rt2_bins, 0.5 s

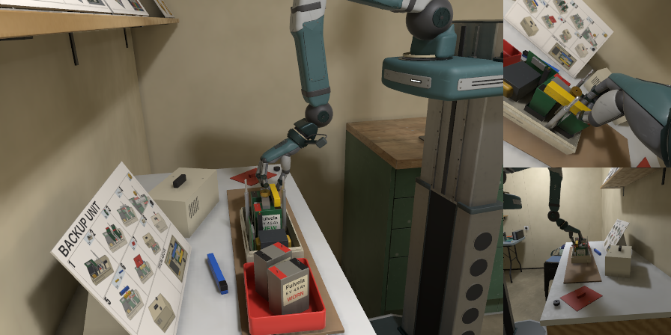R 502 -3 141, 12 6 -99, 98 -14 11, 11, tips 15 35 124, 21 61 125, 4 61 125. Camera 785 1007 587, -20 -92 -35, -97 23 -5

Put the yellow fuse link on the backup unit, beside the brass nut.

0 128 128 128 128 128 128 189 126 106 134 129 145 132 128 140 131
